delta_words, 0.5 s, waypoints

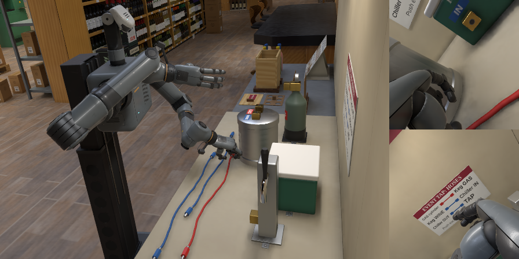R 19 358 1242, 65 23 72, 72 13 -68, 96, tips 17 -13 122, 29 106 123, 6 107 125, -18 107 121. L 92 827 1425, 18 93 31, -98 16 9, 18, tips 17 -23 108, 26 -70 109, 6 -44 75, -13 -40 67. Base. Camera 872, -4 42 90, 100 9 0

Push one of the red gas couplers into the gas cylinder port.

R right 1 down 1 L down 48 ccw 2 open 1t501499499i500501500m500500499r500499500
